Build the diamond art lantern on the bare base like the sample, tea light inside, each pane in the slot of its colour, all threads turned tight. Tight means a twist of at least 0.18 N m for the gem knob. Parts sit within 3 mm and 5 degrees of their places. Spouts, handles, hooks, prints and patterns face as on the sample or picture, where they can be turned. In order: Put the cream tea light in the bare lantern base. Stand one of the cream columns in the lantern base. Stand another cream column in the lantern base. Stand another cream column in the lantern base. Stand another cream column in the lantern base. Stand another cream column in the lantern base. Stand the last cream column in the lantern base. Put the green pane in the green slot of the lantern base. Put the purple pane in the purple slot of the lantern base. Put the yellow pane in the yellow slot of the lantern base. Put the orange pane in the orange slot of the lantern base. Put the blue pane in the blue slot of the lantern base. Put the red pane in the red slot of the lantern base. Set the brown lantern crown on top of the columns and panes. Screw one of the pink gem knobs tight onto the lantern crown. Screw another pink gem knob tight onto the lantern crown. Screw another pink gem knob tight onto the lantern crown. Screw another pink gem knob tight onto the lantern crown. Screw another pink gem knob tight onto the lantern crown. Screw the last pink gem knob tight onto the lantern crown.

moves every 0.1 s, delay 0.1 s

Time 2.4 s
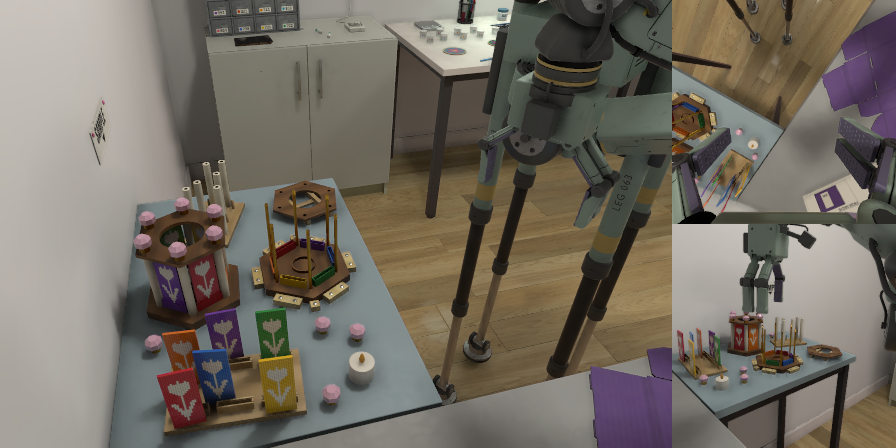C536 R559584382500600500572500430120e641561388

hold
B505498496
B517493488
B532487477
B541483471
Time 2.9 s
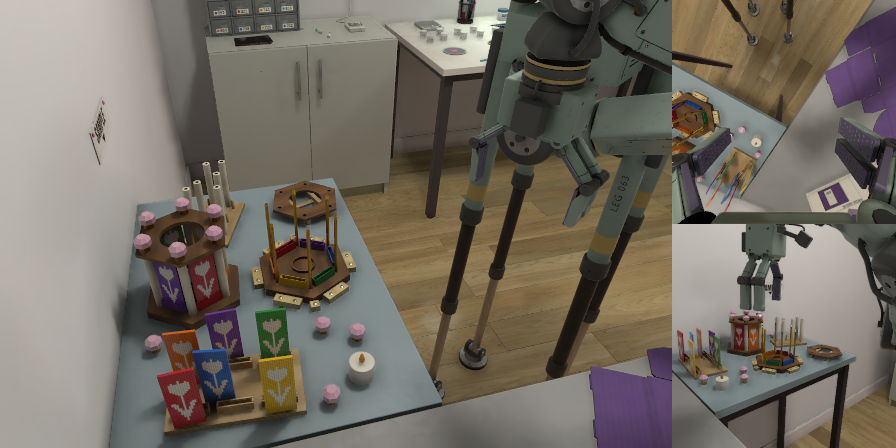C536 R553584382499600500570500429120e637561387

B539484472
B528489480
hold
hold
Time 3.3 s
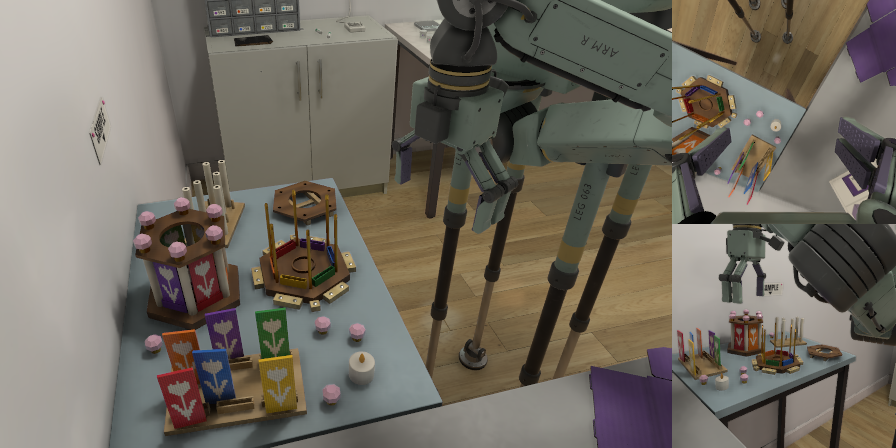C536 R530585381501600500565500424120e613561380

hold
hold
hold
hold
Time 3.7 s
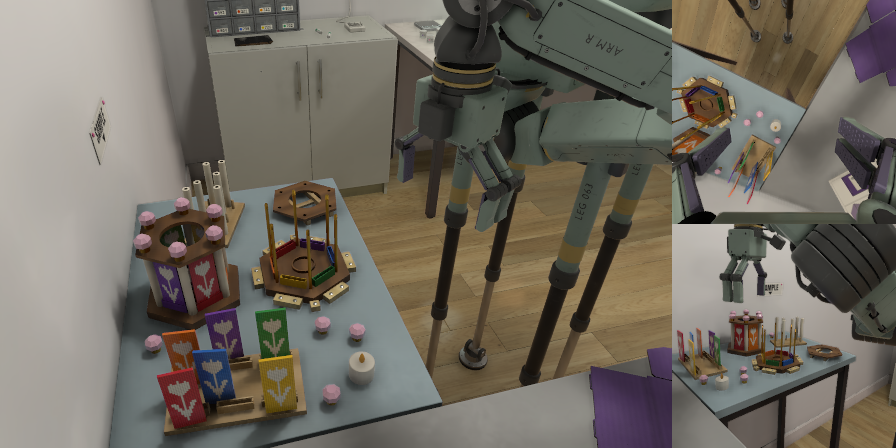C536 R531584381500600500565500424120e614561380

hold
hold
R496507498e502494504
R491517496500499500460e502490506
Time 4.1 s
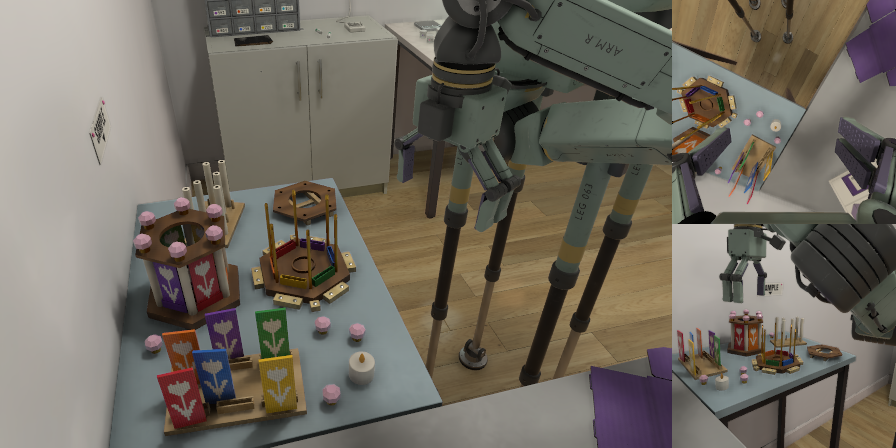C536 R531584381500600500565500424120e614561380

R483532493500497500460e496496500
R476545490500496500460e489507490
R471553487500495500460e483514483
R469557486500493501460e481516482
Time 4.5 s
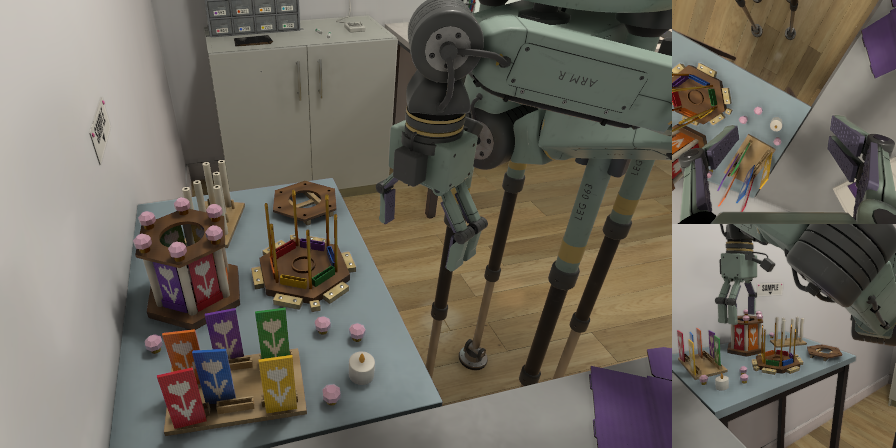C536 R524599378501600500568500427103e612560380

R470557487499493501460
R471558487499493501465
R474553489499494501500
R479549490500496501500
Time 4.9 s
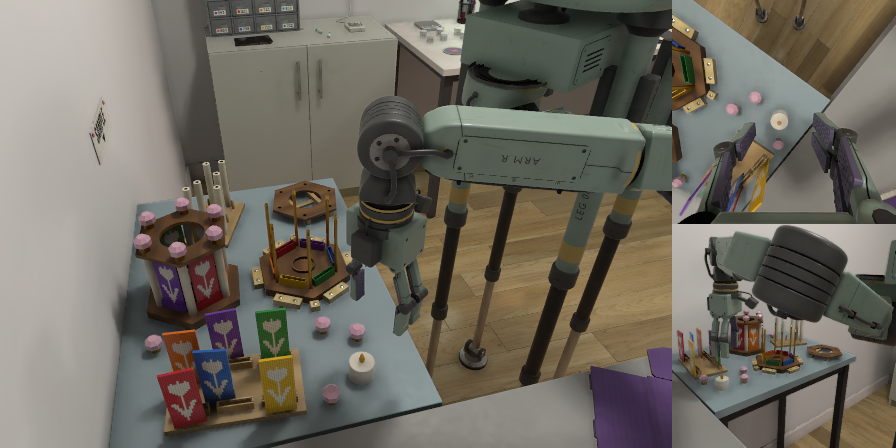C536 R512623372501600501575500434066e603567372

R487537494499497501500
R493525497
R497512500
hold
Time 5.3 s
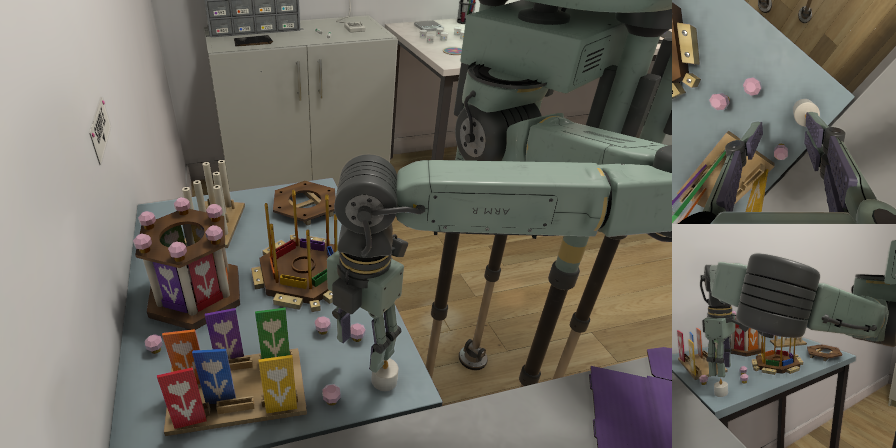C536 R507637370500600500578500437054e597574368

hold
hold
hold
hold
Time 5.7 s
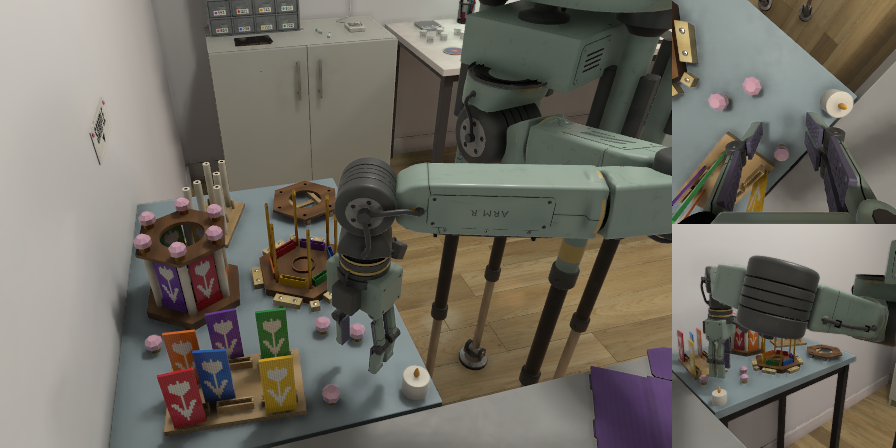C536 R507637370500600500578500437054e597574368

R507498497
R514496494
R523494491501500500500
R528493489
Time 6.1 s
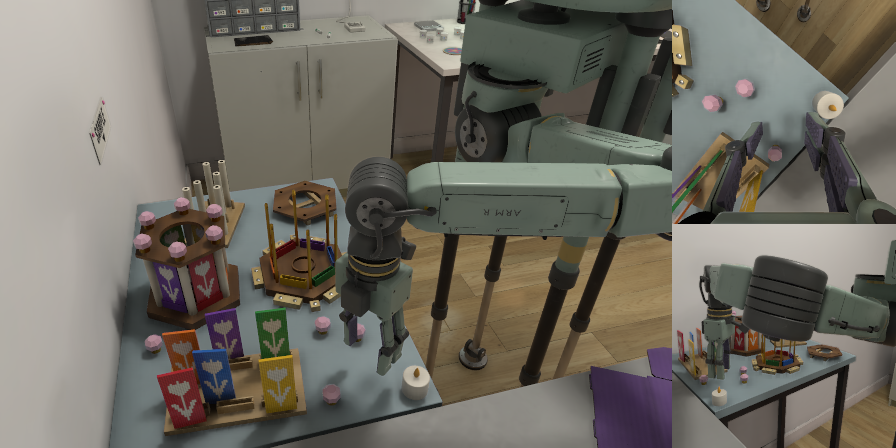C536 R510636368500600500578500437054e600574369

R527496489
R520500492
R512506495
R506508498
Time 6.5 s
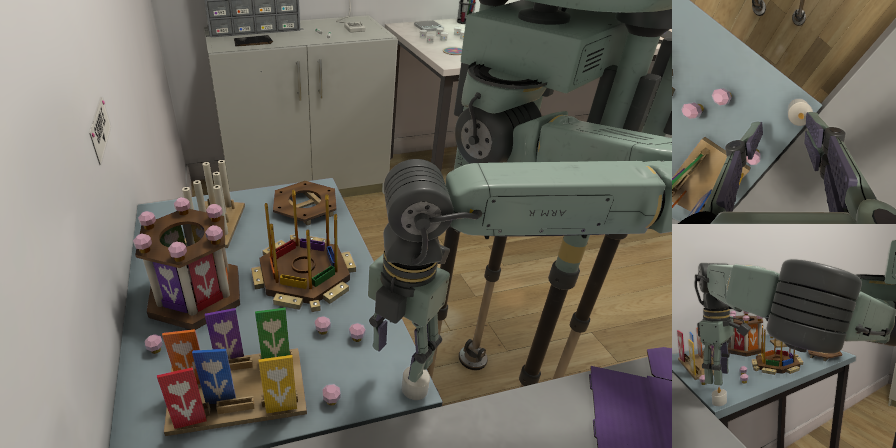C536 R520635365500600501577501437054e610575373

R502506500
R500503500
hold
hold
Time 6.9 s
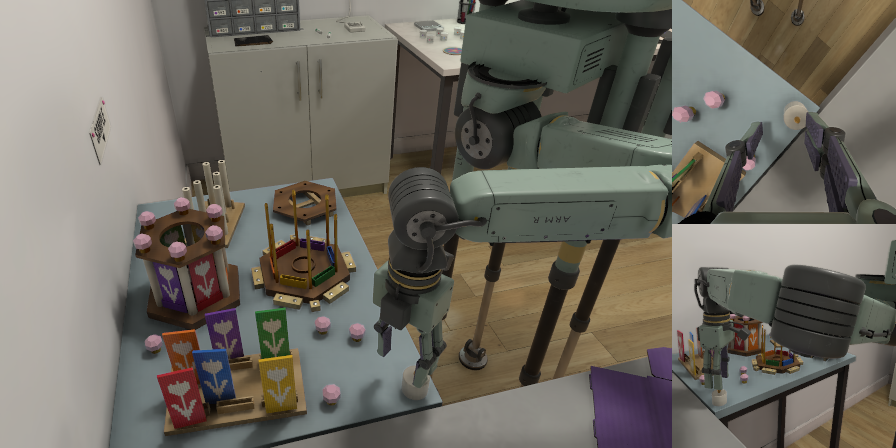C536 R521637364500600500577500437054e611576373

hold
R505502498
R511506496
R512510496
R510513496
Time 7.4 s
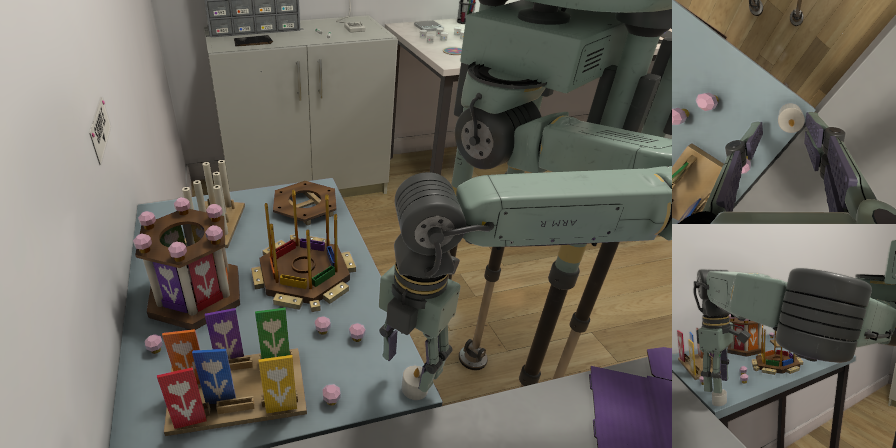C536 R524639363500600500578500437054e613577374

R505515498
R502515499
R500511500499500500500
R500507500499500500460
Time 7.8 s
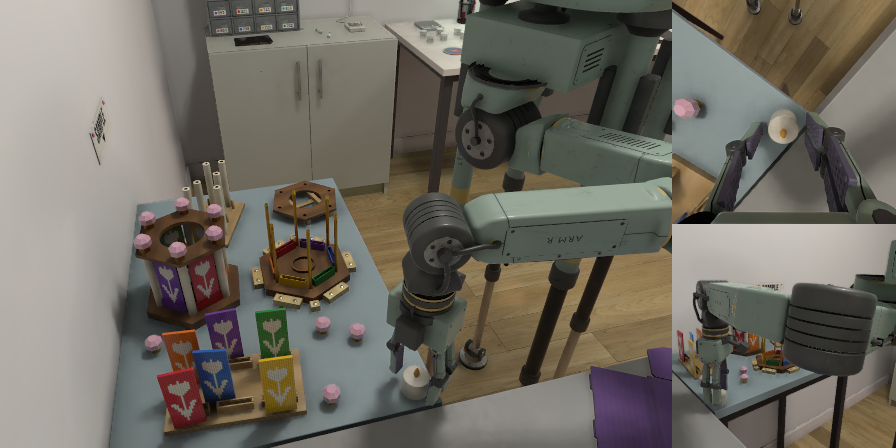C536 R526645363500600500577500437054e615580375

R500503500500500500460
R500501500500500500460
R500500500500500500460
R500500500500500500460
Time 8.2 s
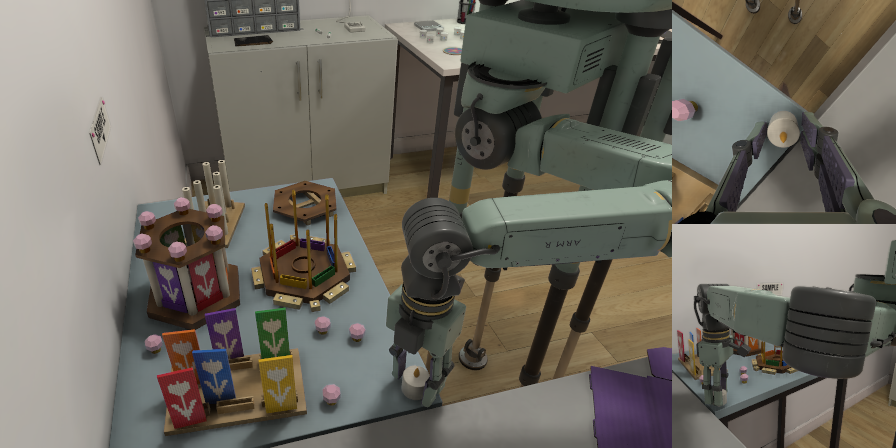C536 R526646363500600500577500437040e615581375

R500500500500500500463
hold
hold
hold
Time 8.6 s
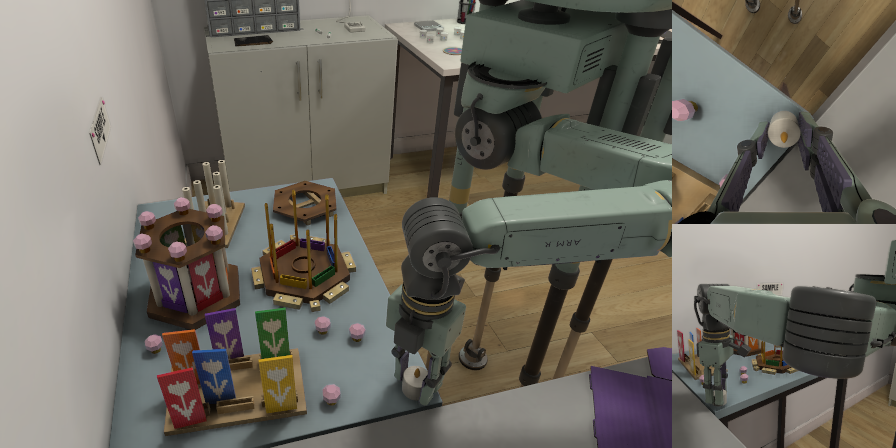C536 R526646363500600500577500437036e615581375

hold
R499492501
R498483504500499500500
R491471513500497500500
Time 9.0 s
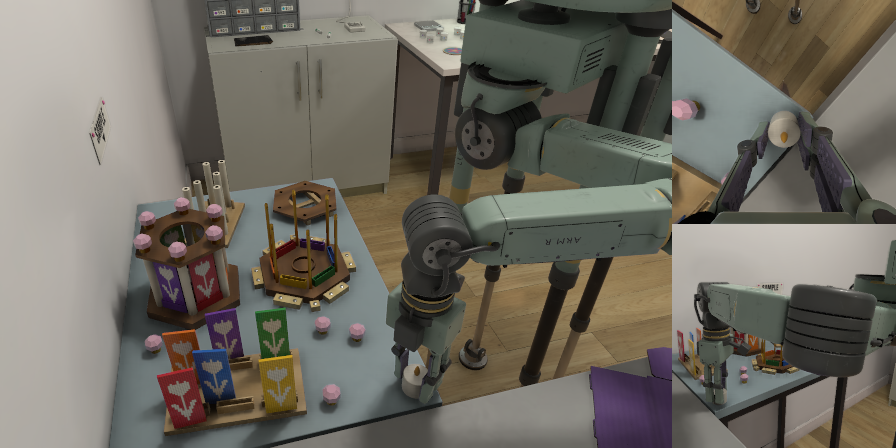C536 R525644363500600500577500437036e615580375

R484464524500495500500
R477461535500494500500
R472463542501493500500
R469466546501491500500e466469494
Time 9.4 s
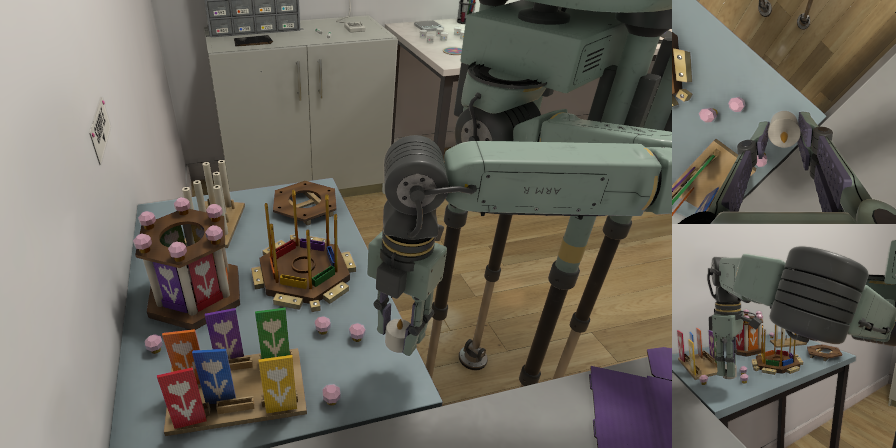C536 R518629374500600499582500443036e610572374

R469470547501490500500e461478492
R468471547501490500500e457486490
R468473547501490500500e452494488
R468473547501490500500e448492491
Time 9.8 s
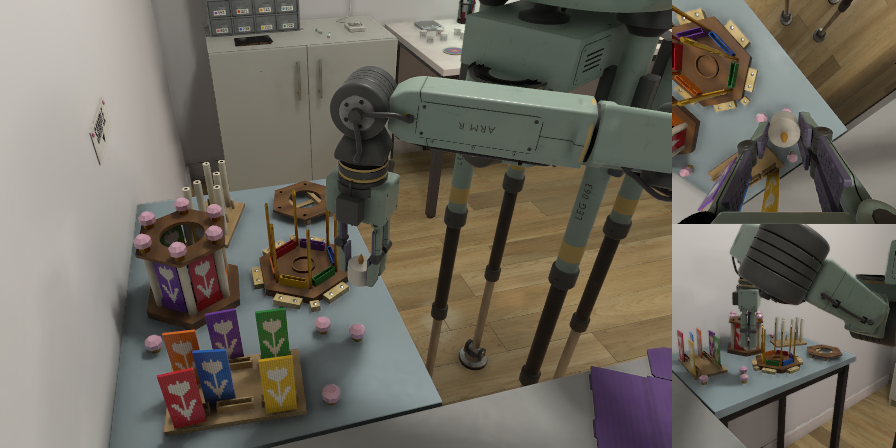C536 R505616393500600500589500455036e594562371

R467474549500491500500e444491494
R469477547500492500500e444490499
R469480546501492501500e444494501
R474486539501494501500e451500502
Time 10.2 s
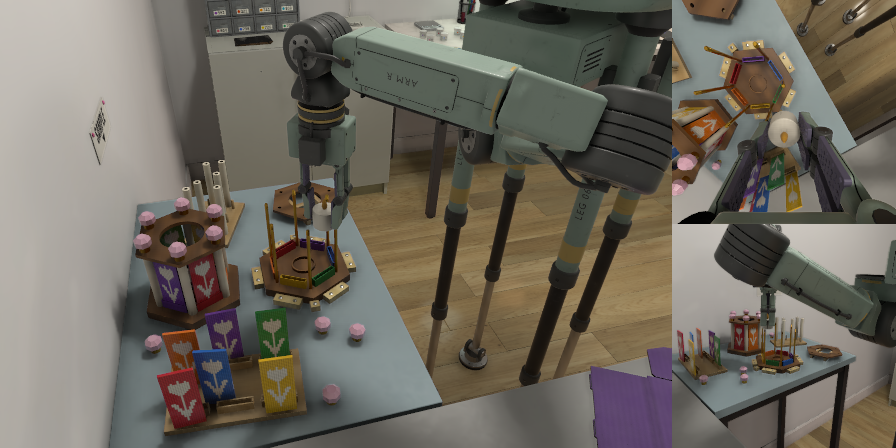C536 R492606413501600499594499466036e572558368

R478493532501496500500e460498505
R484501523500497500500e473496506
R488507517e482495505
R494512509500499501500e491501501
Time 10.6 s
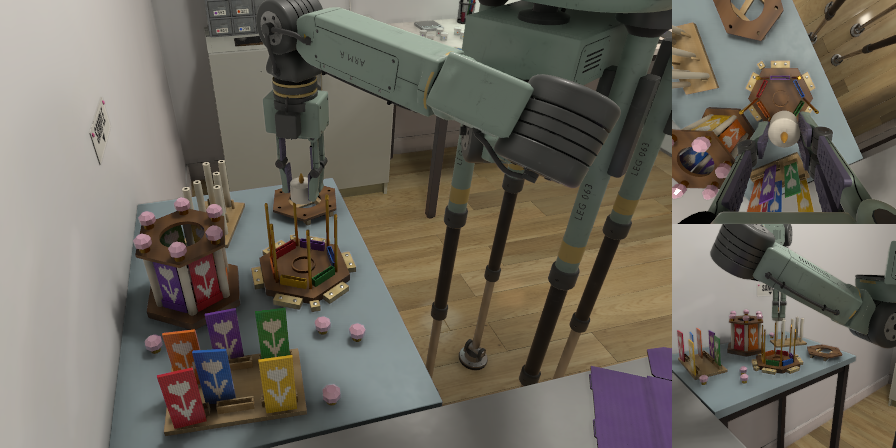C536 R483604425501600500596499472036e554556370

R497514504
R499509501
hold
R501500500
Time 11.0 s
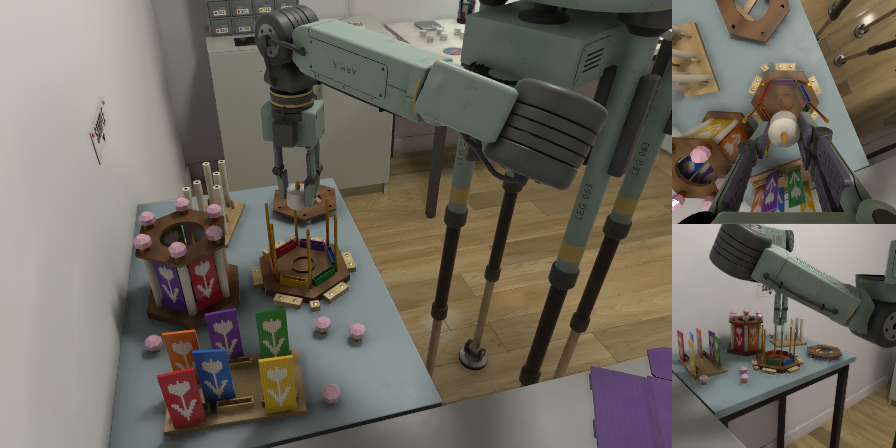C536 R482608427500600500596500473036e552557370

hold
hold
hold
R501506499
R501513499
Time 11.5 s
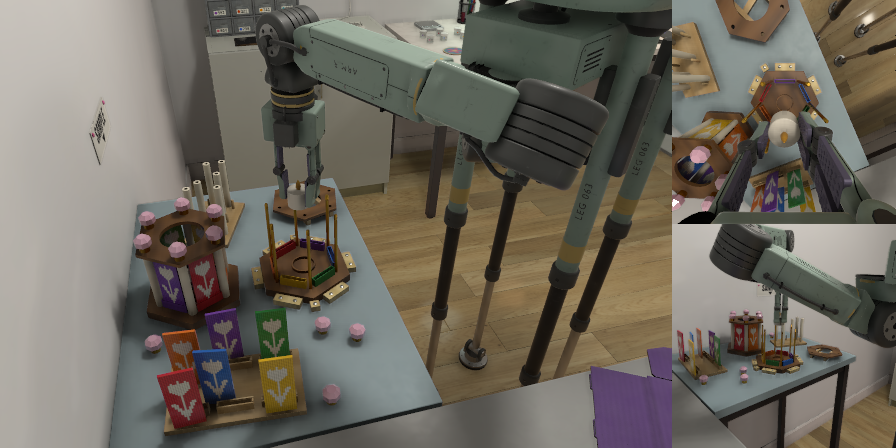C536 R482609427500600500596500473036e552557370

R501524499
R500534500
R500542500
R500544500
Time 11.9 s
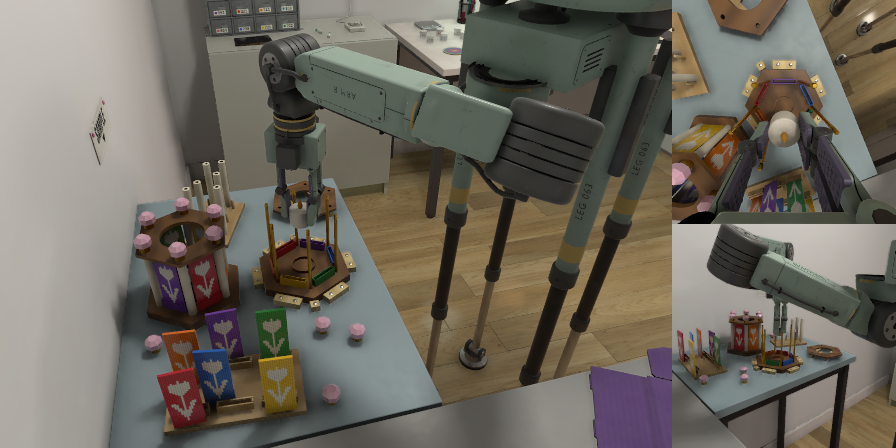C536 R483620427500600500596500473036e552561369

R501541500
R501536500
R500528500
R500518500
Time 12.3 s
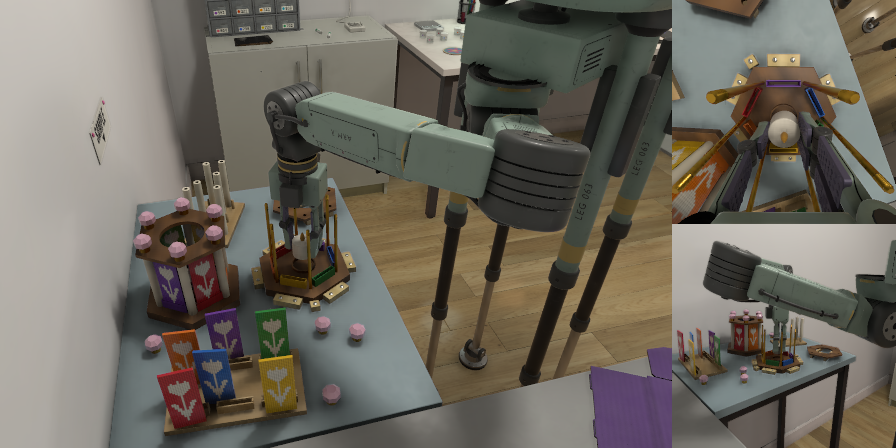C536 R483636427500600500596500473036e550568366

R500508500
hold
hold
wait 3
R500501500
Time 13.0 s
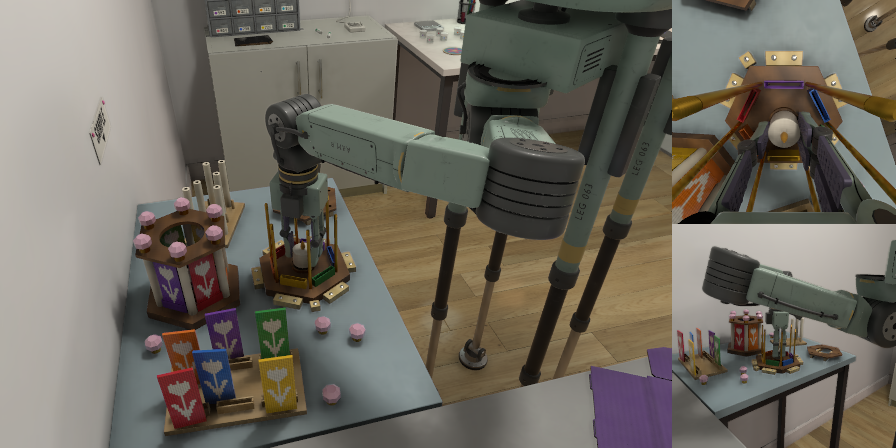C536 R483640427500600500596500473036e549570366

R500502500
R500504500
R500505500
R500505500
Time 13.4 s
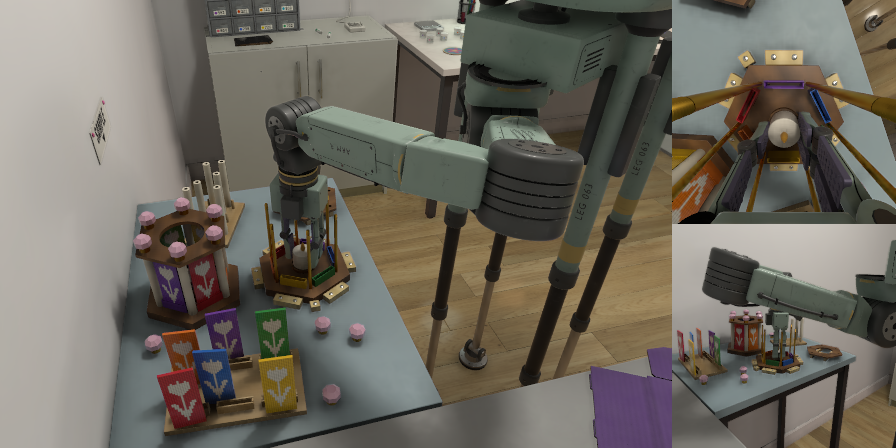C536 R483641427500600500596500473036e549571366

R500503500
hold
hold
R500500500500500500512
hold
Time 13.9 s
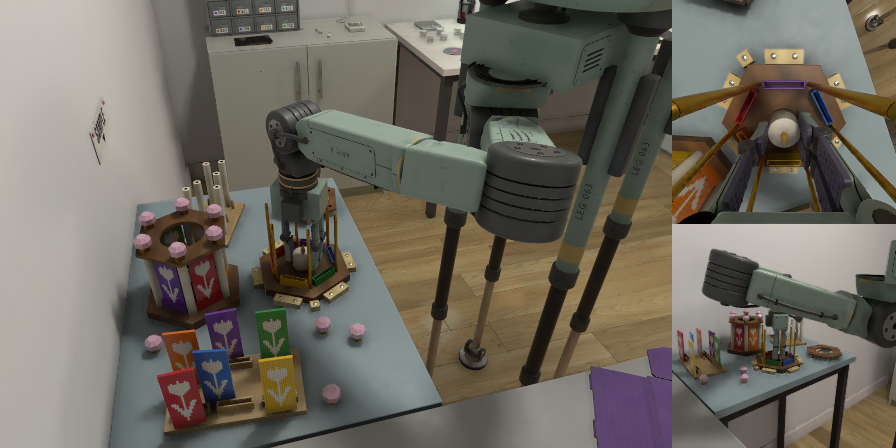C536 R483642427500600500596500473036e549571366

hold
hold
hold
hold
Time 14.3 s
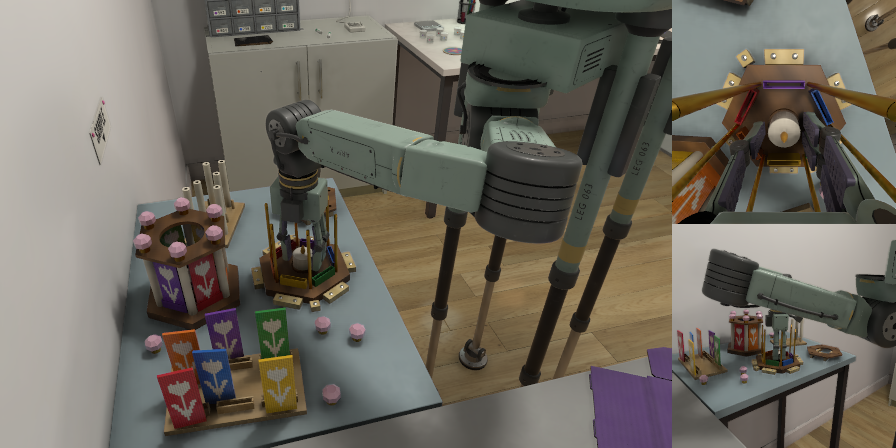C536 R483642427500600500596500473048e549571366

R500497500
R500490500
R500479500
R500464500
R499452500500499500500
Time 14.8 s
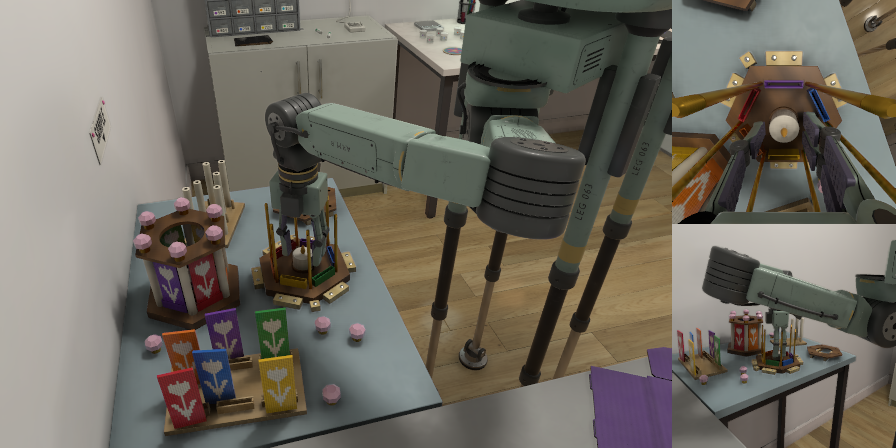C536 R483638427500600500596500473048e550569366

R498447501500498500500
R492450506500496500477e492482509
R479458514500492499500e472489512
R464466523500488499500e453495516
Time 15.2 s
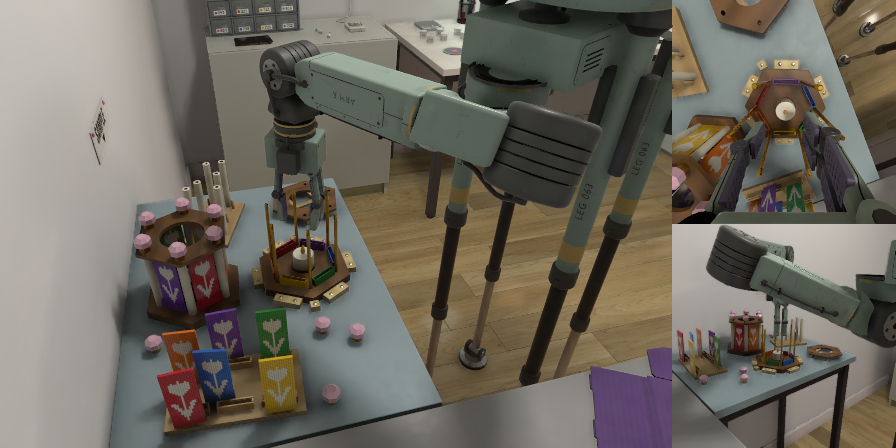C536 R482618427499600500597501475046e550561369

R454476529500484499500e446491524
R450483532500482500500e446492528
R450489533500481501500e445500530
R453494531500483501500e452502530
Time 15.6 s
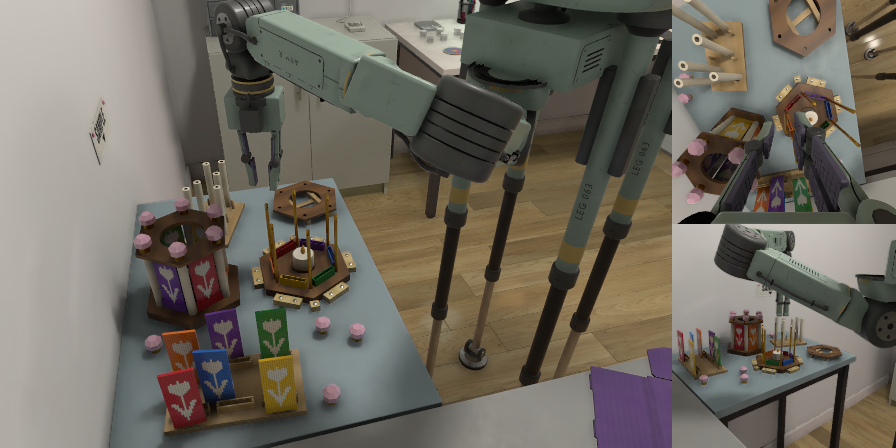C536 R465606438501600500600499496025e530558378

R457499527499485501500e460499530
R463503523499488501500e469498527
R471508518500491501500
R479514513500494501500
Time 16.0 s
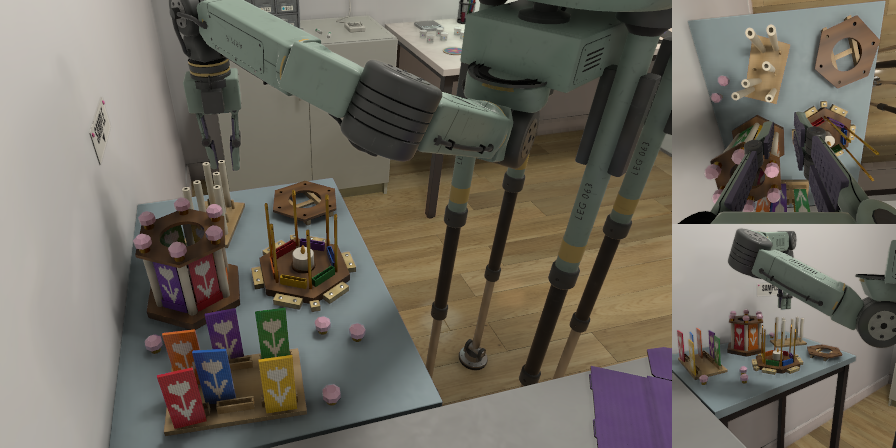C536 R447605449501600499598499517025e512558390

R487520508500496501500
R493524504500497501500
R497522501
R499517500
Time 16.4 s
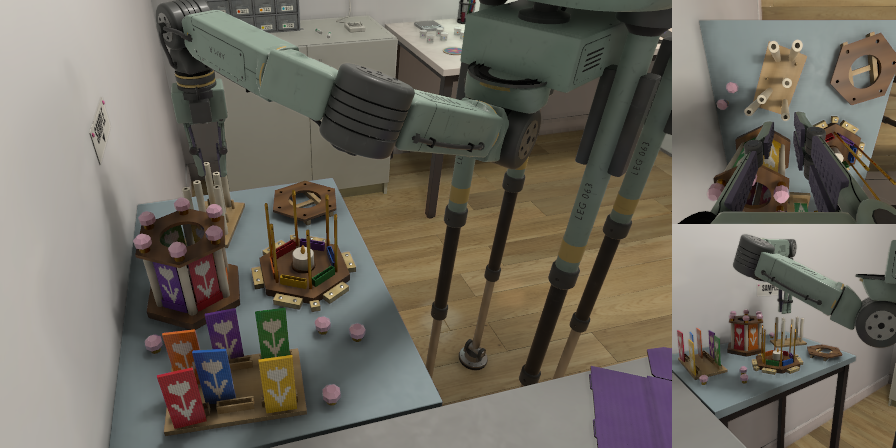C536 R441612453501600499597500524025e507561393

R500509500
hold
hold
hold
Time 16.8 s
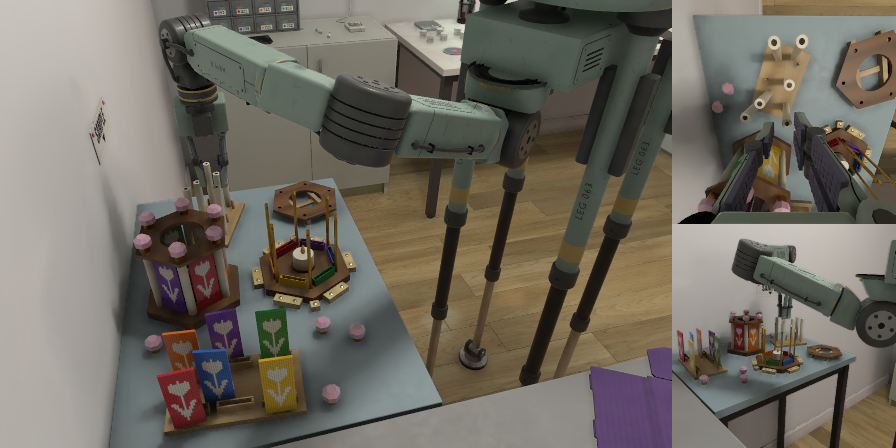C536 R441617453500600499597500525025e507563393

hold
R501506501
R502512502501500500500
R502521502
R500525500
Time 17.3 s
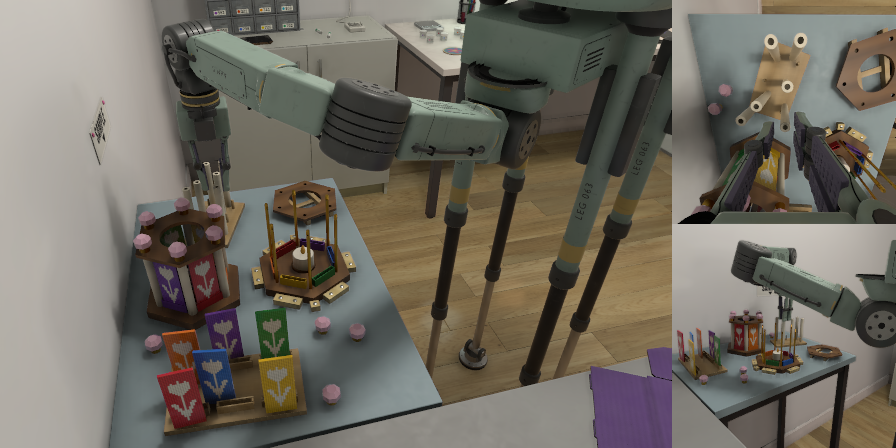C536 R441620454500600500597500524025e507564392

R500521500
R500515500
R500509500
R500506500500500500475
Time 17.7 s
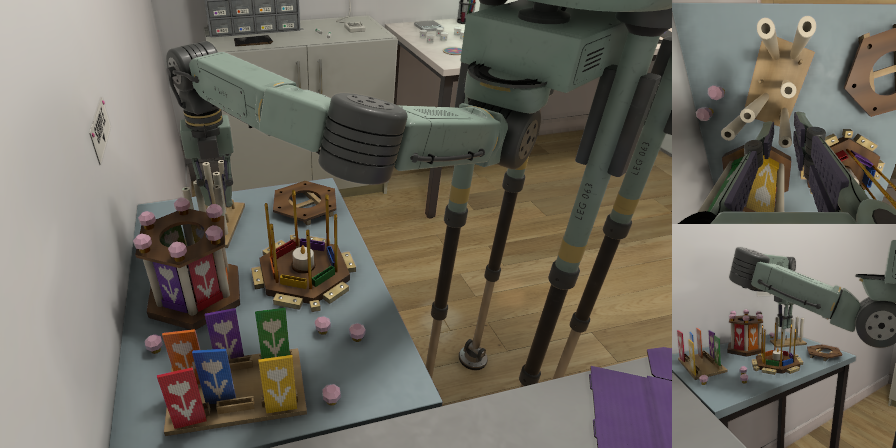C536 R441628454500600500597500525025e506568391

hold
hold
hold
hold
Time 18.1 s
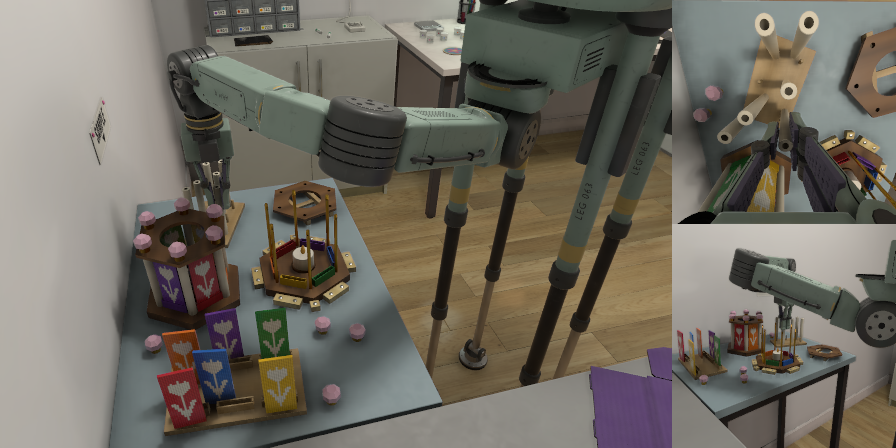C536 R441629454500600500597500525011e506569391

hold
hold
hold
hold
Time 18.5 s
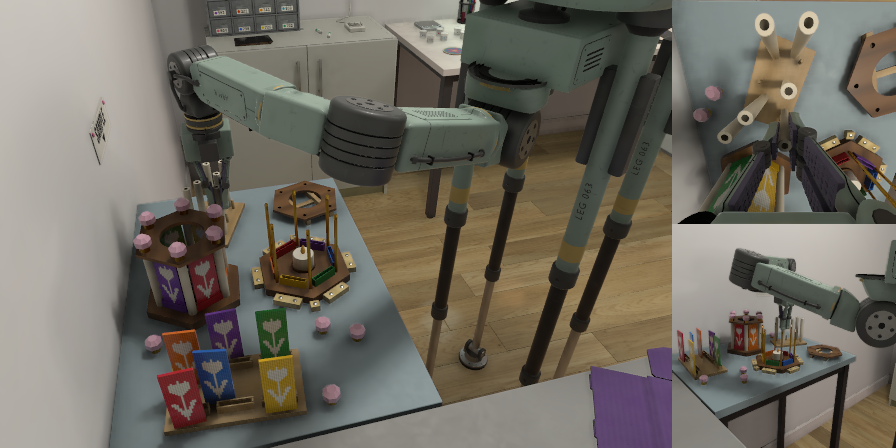C536 R441629454500600500597500525010e506569391

hold
R500492500
R501482499
R508467496
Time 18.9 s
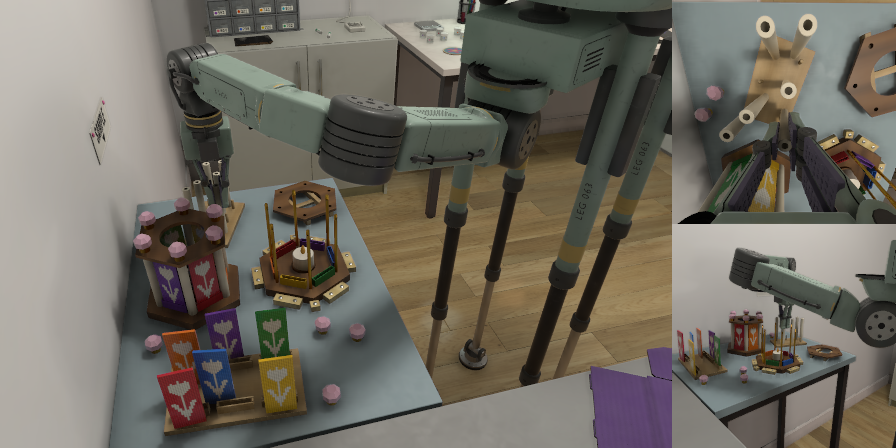C536 R441627454500600500597500525010e506568391

R517458490
R531455483500500501500
R542459477
R549464473
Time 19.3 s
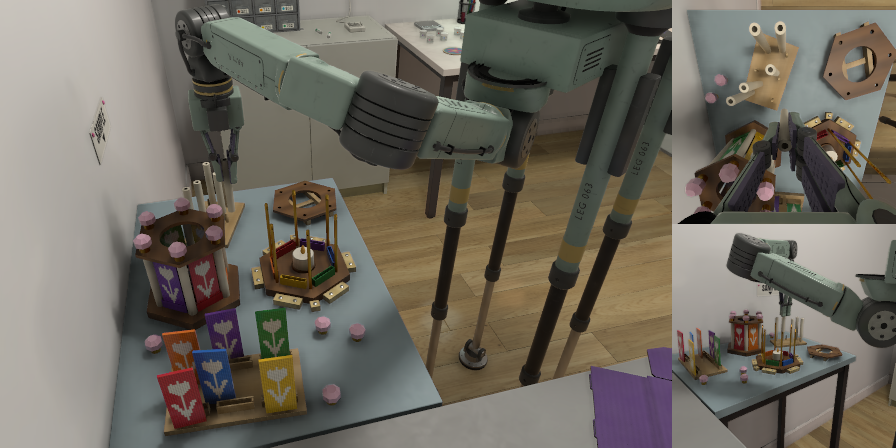C536 R450611449498600500597502525010e513561388

R552467471500500500500
R554470470
R553474471501500500500
R551477471
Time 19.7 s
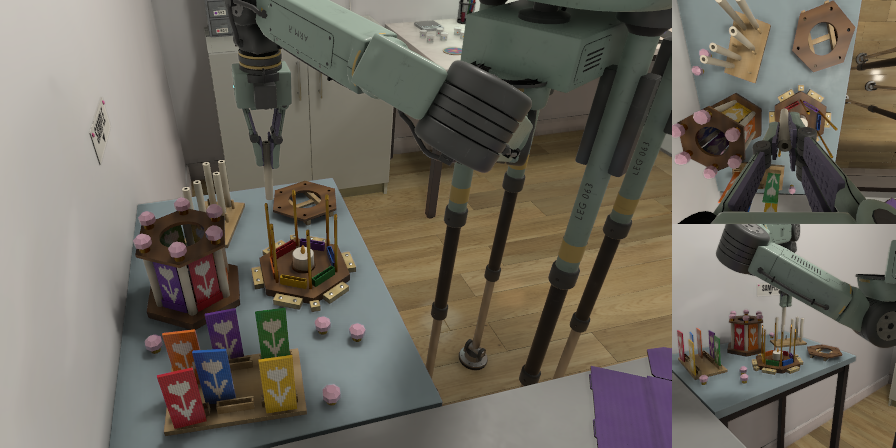C536 R471597437497600500597503524010e534555377

R550480471
R545485475
R537493480
R528501484500500499500
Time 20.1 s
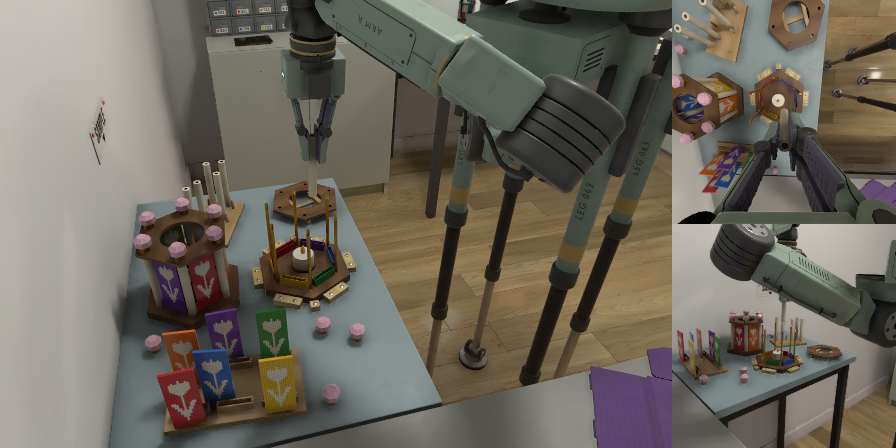C536 R491590427496600501597503525010e555557370

R520507488
R512512493500500500500
R506515497
R501511499
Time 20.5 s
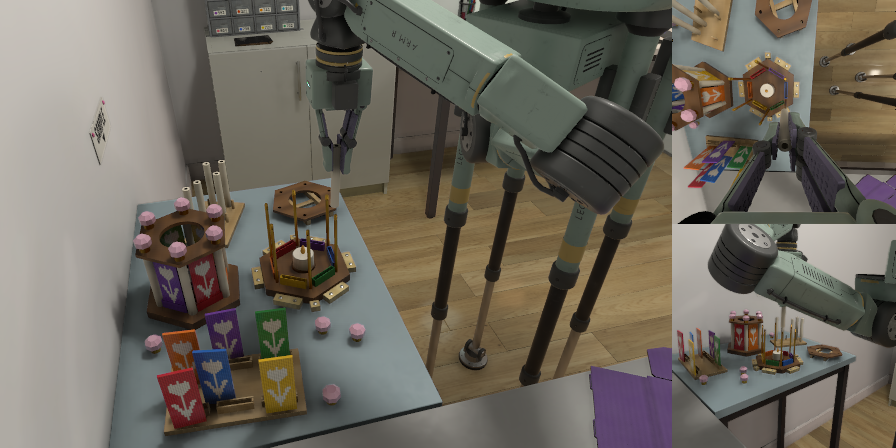C536 R498593423496600501597503524010e565562367

hold
hold
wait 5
R500501500
R500503499
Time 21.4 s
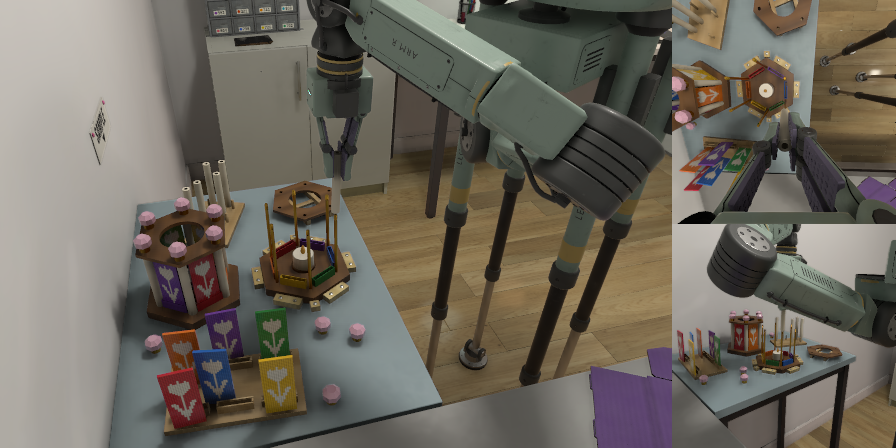C536 R498595423496600501597503525010e565563366

R500505499
R500506500
R500506500
R501506500
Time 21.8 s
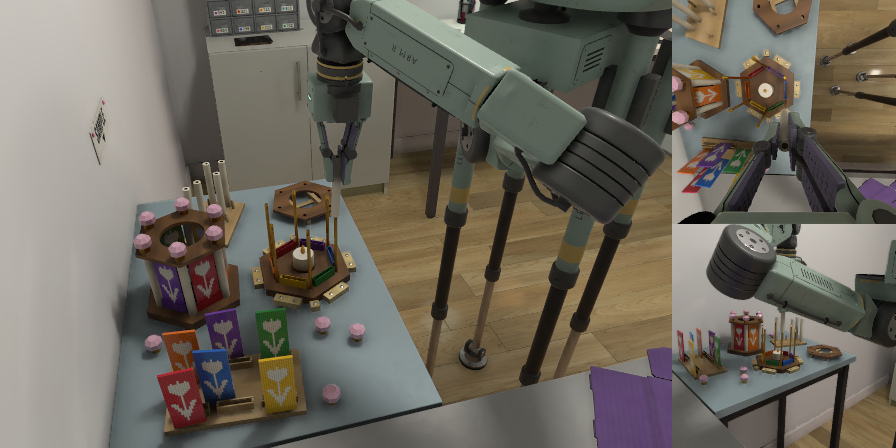C536 R498597422496600501597503525010e565564366

R501506500
R500506500
R500504500
hold
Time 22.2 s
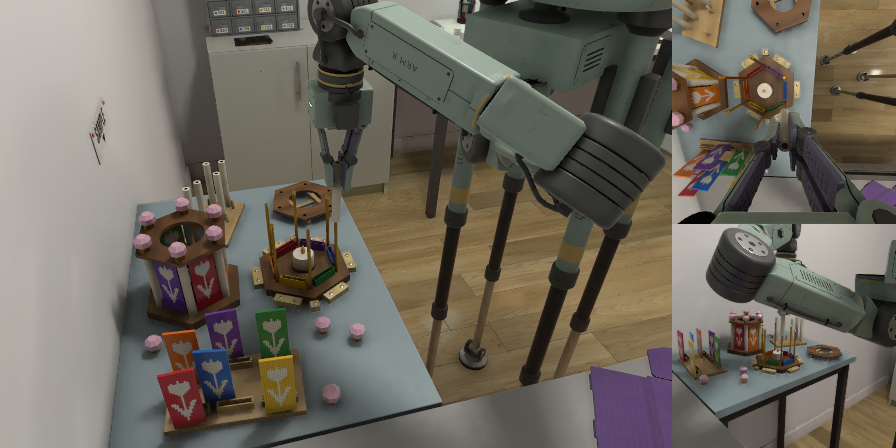C536 R498599422496600501597503525010e566565365

R500500500
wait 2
R499504500499500498500
R497511500498500496500
R496522500
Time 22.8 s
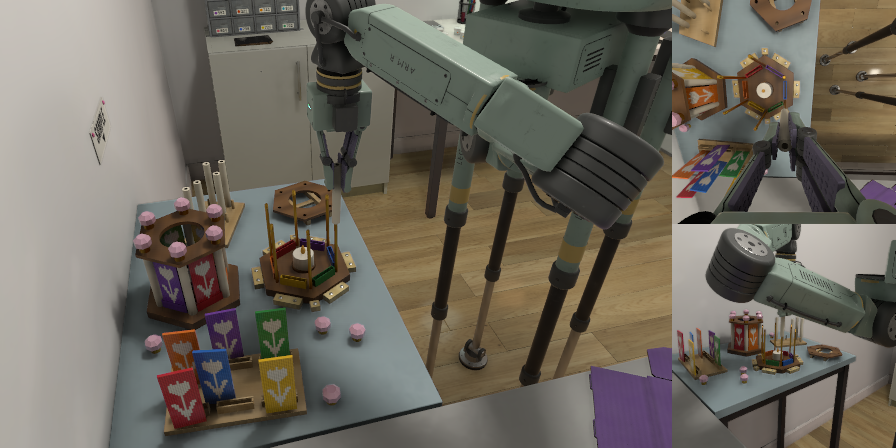C536 R498601422498600500597502525010e565565365

R498531500
R500537500500500499500
R501538500
R500533500500500499500
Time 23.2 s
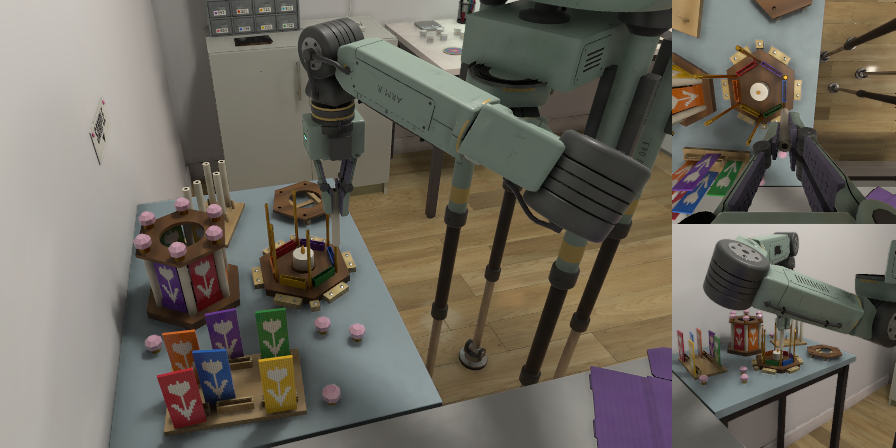C536 R497614422501600499597499525010e563569364

R501524500
R500514500499500499500
hold
hold
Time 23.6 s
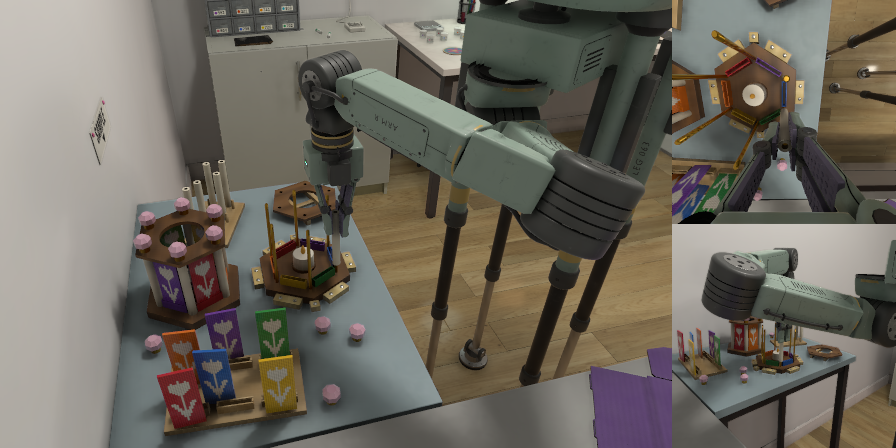C536 R497623422502600499597498525010e563574363

hold
R501500500
R501501500501500500500
R501503500
R500505500
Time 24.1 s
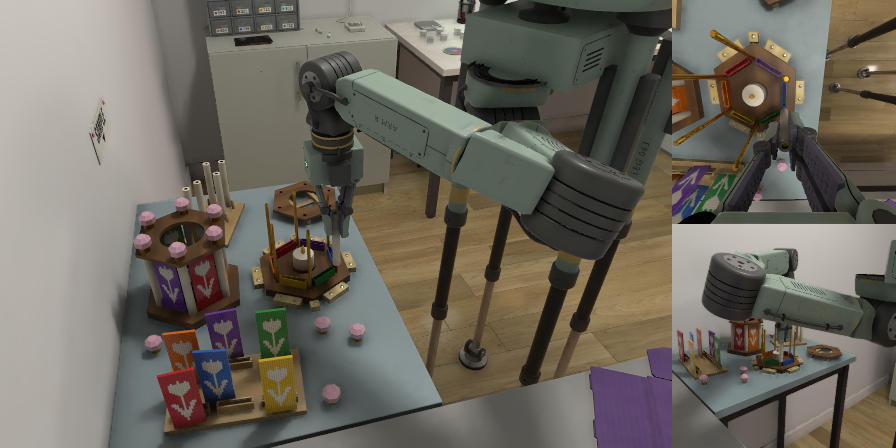C536 R497623422501600499597499525010e563574363

R500506500
R500506500
R500506500
R500506500500499501500
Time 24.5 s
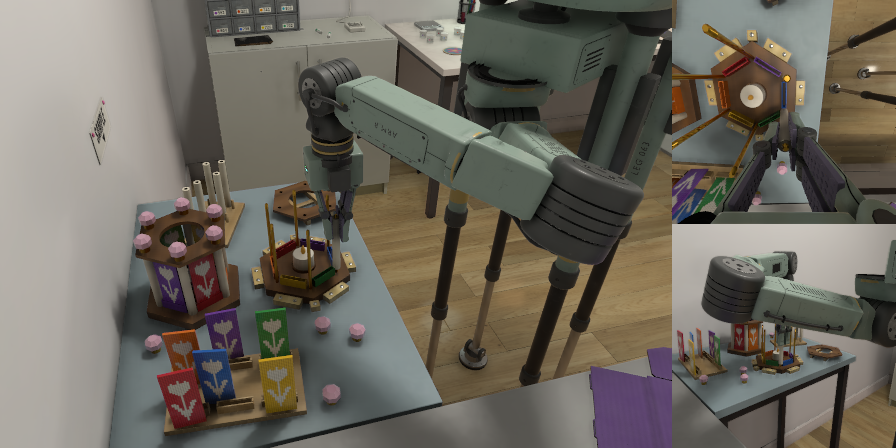C536 R497625422502600500597498525010e563575363

R500506501
R500505501501500501500
R500503500
hold
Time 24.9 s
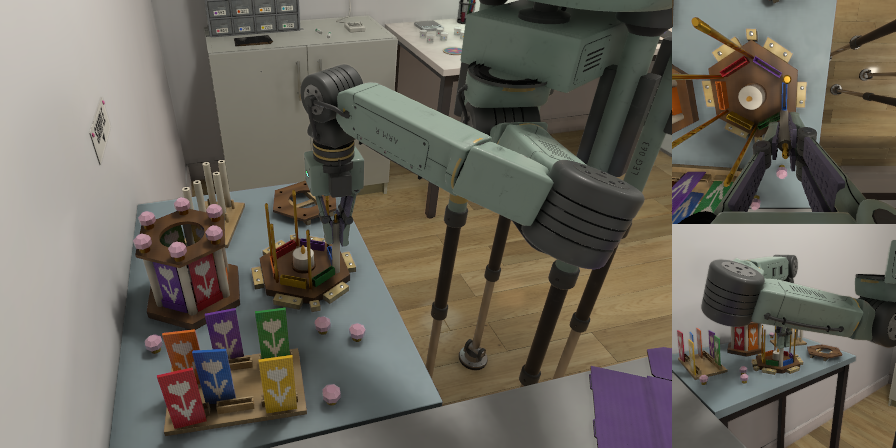C536 R497627422501600500597499525010e563577362

hold
R500500500500500500514
hold
hold
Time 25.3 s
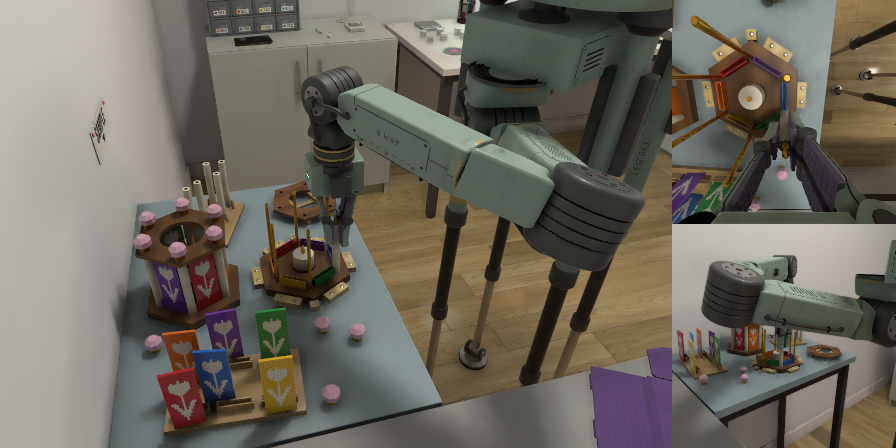C536 R497628422501600501597499525012e564577362

hold
hold
hold
R500498500
R500490500
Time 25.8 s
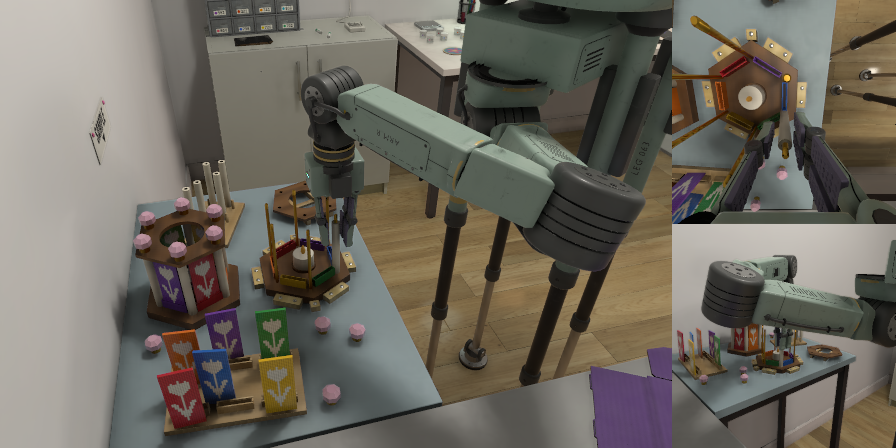C536 R497628422501600501597499525024e564577362

R500479500
R500466500
R496458503
R486460511
